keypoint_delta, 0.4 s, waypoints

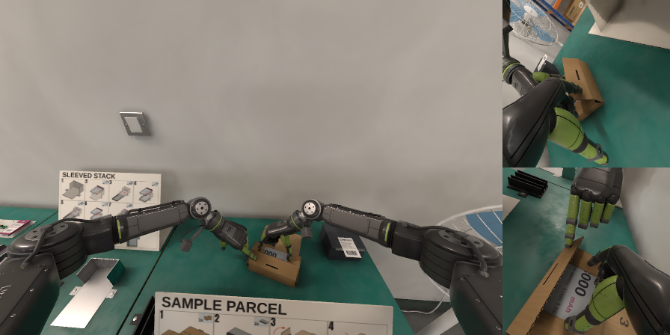R 80 576 376, -11 96 -25, -94 -3 33, 66, tips 17 -10 122, 15 99 125, 6 44 75, -10 40 66, -22 39 60. L -47 558 363, 12 98 15, -93 6 35, 74, tips 15 12 123, 16 -111 121, 6 -43 74, -10 -40 66, -21 -39 60. Base. Camera 619, 0 50 86, 100 0 0

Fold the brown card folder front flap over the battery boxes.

R501509498487498503515500492t499502500i500492501m500500500r500500501l500500500 L499514498503500498495501503t500500500i498509503m500499500r500500500l500500500 B500500500
